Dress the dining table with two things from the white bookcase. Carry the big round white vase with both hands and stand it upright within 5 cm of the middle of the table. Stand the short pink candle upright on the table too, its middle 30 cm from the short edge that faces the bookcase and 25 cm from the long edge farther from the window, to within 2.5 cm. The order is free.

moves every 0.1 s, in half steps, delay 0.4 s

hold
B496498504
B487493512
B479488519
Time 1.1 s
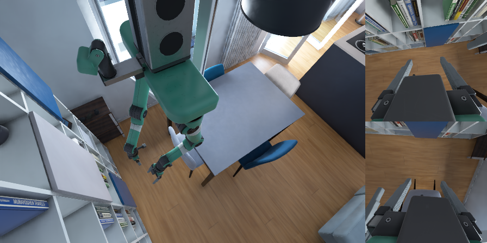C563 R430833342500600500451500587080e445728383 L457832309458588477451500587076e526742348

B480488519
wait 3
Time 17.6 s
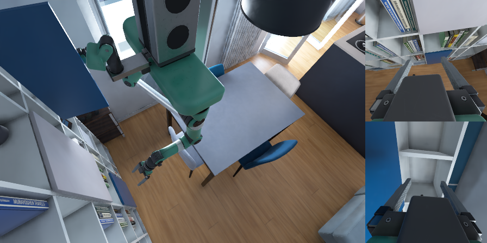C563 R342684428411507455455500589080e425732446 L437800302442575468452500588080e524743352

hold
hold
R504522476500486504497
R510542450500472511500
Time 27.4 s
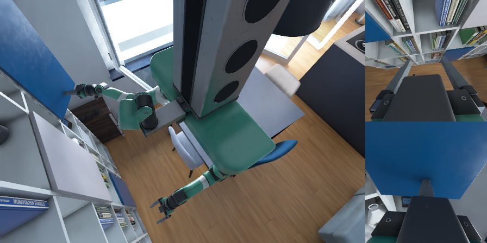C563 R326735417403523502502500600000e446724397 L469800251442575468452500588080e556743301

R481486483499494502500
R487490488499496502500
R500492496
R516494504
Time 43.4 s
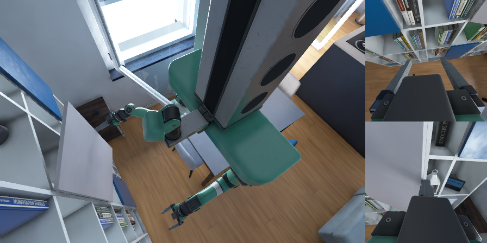C563 R377759366415534459457500590000e489740378 L486800243443575468452500588080e573743292

R450548484504490491500
R450558469507486488500
R463562463508486486500
R492564471507488488500
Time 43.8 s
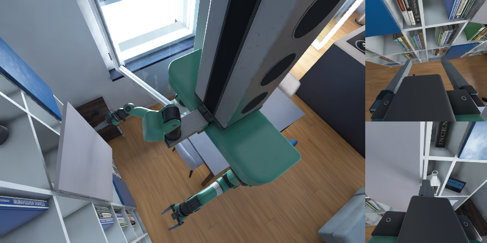C563 R375759367415532458455501589000e486739379 L486800243442575468452500588080e573743292

R522564483507490488500
R549568496507494488500
R568576502507494488500
R578582504507496488500
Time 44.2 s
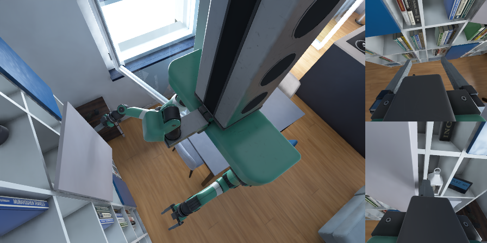C563 R368767364420538453450501586000e476734380 L486800243442575468452500588080e573743292

R585588503508496486500
R592592503510496487500
R601598502511496485500
R611604498511494483500
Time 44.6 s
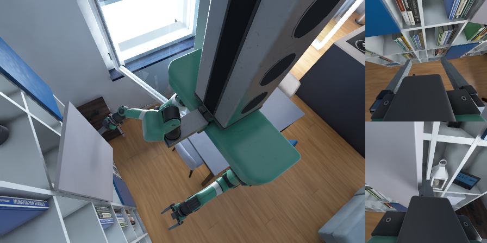C563 R372776363424544452446500584000e477735381 L485800243442575468452500588080e573743292

R619606495511494483500
R625604491511494483500
R629602486511492483500
R634594479511492483500
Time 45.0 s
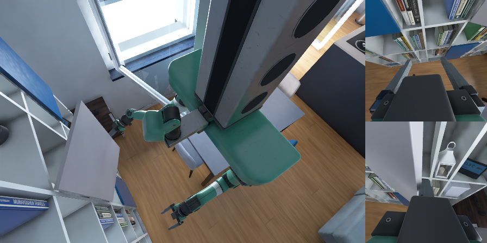C563 R385790364429551452444500583000e485739380 L486800243443575468452500588080e573743292

R636586474513490484500 L500500500
R637576465513486484500
R639566455512482486500
R638556442512478487500
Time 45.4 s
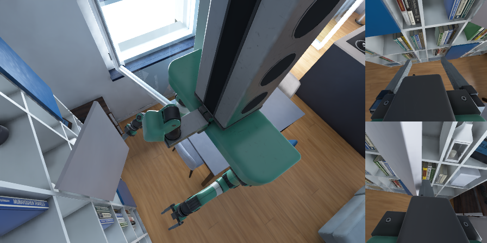C563 R404806363435560453442500581000e497742377 L486800243443575468452500588080e573743292

R637548431509474489500
R633538418508470490500
R627530412507466492500
R616522407507466494500
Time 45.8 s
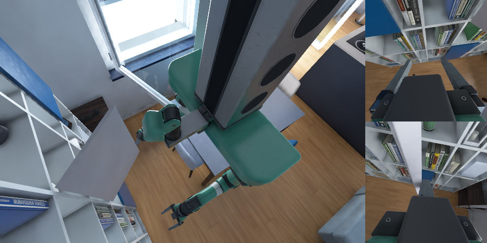C563 R426819358444569454436500577000e510744373 L486800243443575468452500588080e573743292

R603516408506466496500
R583510419505472498500
R565504431503478499500
R545500447501486498500
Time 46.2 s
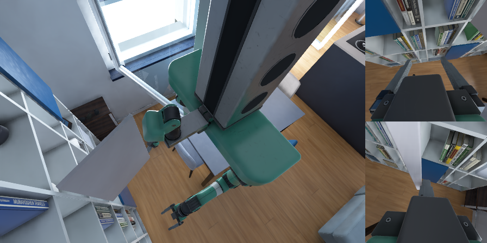C563 R447826346455574450425500567000e523743370 L486800243443575468452500588080e573743292

R528496464498492499510
R500488485497504501509
R472478506497516501518
R441462523495528502500
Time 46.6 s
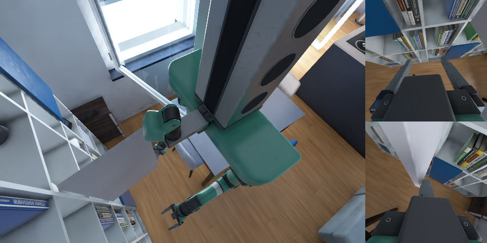C563 R462828333465577446416499554000e529742375 L486800243443575468452500588080e573743292

R418448536491538505524
R405426537490540509500
R400406528486538514521
R400388517483534519500
